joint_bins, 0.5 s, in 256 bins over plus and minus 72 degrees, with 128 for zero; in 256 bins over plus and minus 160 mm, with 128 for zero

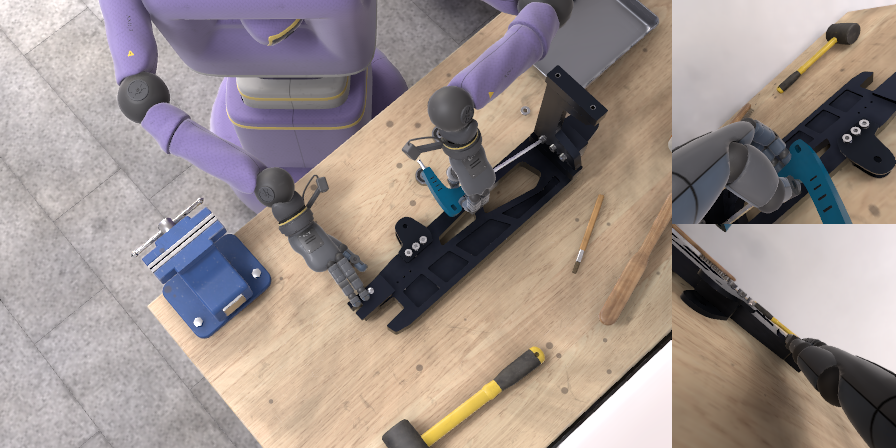R joints 92 -8 -92 55 -142 34 -126, 672 168 -12, 33 25 -91, 74 53 41, 26, tips 51 88 63, 26 130 85, 7 130 85. L joints 111 62 -84 102 72 -97 78, 556 382 106, -11 -16 -98, -74 -65 18, 11, tips 17 -25 105, 26 -52 106, 7 -52 106. Torso joints 241. Camera 1175 323 1672, -33 -9 -94, -4 100 -8

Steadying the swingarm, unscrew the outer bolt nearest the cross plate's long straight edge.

128 128 128 128 128 128 128 34 128 128 128 128 128 128 128 128 128 127 130 124 143 109 128 139 0 128 128 128 128 128 128 128 128 128 128
